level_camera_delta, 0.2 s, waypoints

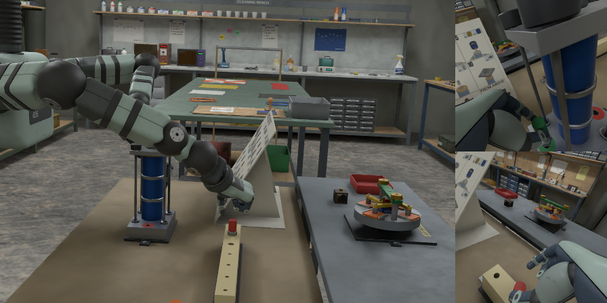R 30 383 1166, -11 85 52, 98 0 21, 24, tips 12 14 105, 13 65 105, 6 36 62, -8 34 55. L -168 407 1379, -4 85 -52, -100 -1 6, 7, tips 14 -25 105, 13 -51 106, 5 -38 53, -9 -36 47. Base. Camera 502, 1 21 98, 100 -4 0

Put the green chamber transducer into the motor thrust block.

R500500500500500500501t500499500i500500500m500500500r500500499 L500510500499501499493t501487496i502512496m500500500r500501500 B500500500
